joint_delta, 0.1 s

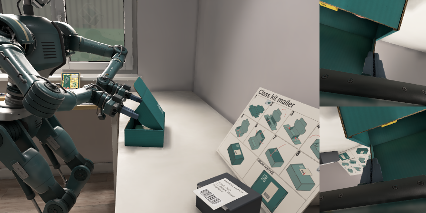R joints 57 35 -97 120 -13 -89 102, 485 -109 131, 92 -6 -39, 8 100 5, 2. L joints 77 29 -118 119 -2 -91 119, 485 101 132, 91 5 -40, -8 100 -6, 2. Torso joints 387. Base. Camera 618 -1005 441, -4 96 -29, 100 5 2

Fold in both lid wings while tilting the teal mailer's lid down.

R466487449459365494547498 L450480452465364459550498 B500500500
